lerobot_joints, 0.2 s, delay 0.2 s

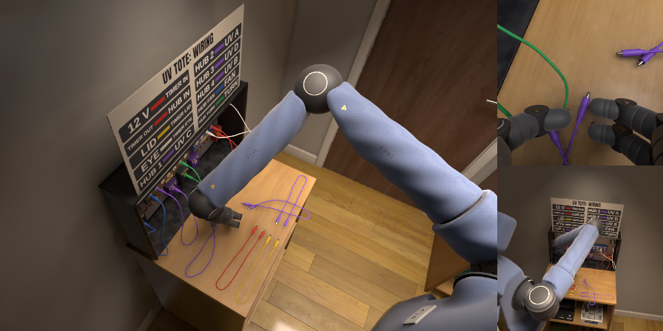R joints 103 3 -132 97 -68 -4 -30, 764 -42 27, 21 -34 -92, -85 -53 0, 18, tips 0 -21 159, 15 20 160, -15 20 160. Torso joints 781. Base. Camera 311 341 1132, 41 -45 -79, -68 -73 7
{"j1.pos": 102.9, "j2.pos": 2.8, "j3.pos": -132.1, "j4.pos": 97.0, "j5.pos": -68.3, "j6.pos": -3.9, "j7.pos": -30.1, "grip.pos": 12, "thumb_x.pos": 0.0, "thumb_y.pos": -21.1, "thumb_z.pos": 158.8, "index_x.pos": 15.2, "index_y.pos": 19.6, "index_z.pos": 159.8, "middle_x.pos": -15.2, "middle_y.pos": 20.1, "middle_z.pos": 159.9, "t1.pos": 781.5, "forward.pos": 0.0, "left.pos": 0.0, "turn_left.pos": 0.0}

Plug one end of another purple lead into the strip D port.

{"j1.pos": 102.0, "j2.pos": 3.0, "j3.pos": -132.2, "j4.pos": 96.4, "j5.pos": -67.8, "j6.pos": -4.1, "j7.pos": -30.1, "grip.pos": 10, "thumb_x.pos": 0.0, "thumb_y.pos": -19.1, "thumb_z.pos": 158.3, "index_x.pos": 15.2, "index_y.pos": 18.3, "index_z.pos": 159.8, "middle_x.pos": -15.2, "middle_y.pos": 17.6, "middle_z.pos": 159.4, "t1.pos": 781.5, "forward.pos": 0.0, "left.pos": 0.0, "turn_left.pos": 0.0}
